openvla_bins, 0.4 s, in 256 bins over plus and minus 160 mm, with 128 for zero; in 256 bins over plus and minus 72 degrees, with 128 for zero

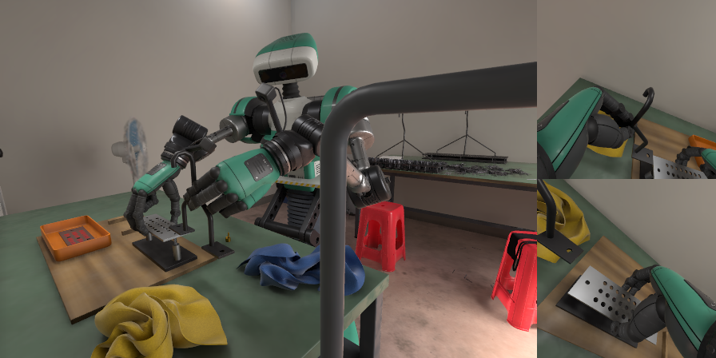R -241 98 599, 2 98 21, -71 17 -69, 52, tips 15 13 124, 24 79 125, 6 79 125, -10 43 56, -22 42 50. L -119 31 437, -78 48 39, 32 -22 92, 0, tips 14 -41 124, 23 -48 125, 6 -48 125, -10 -43 56, -22 -42 51. Base. Camera 286, -4 -98 -21

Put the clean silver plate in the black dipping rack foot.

128 131 129 128 128 128 99 128 128 128 128 128 128 128 128 128 128 128 128 128 128 128 128 128 128 128 128 128 0 128 128 128 128 128 128 128 128 128 128 128 128 128 128 128 128 128 128
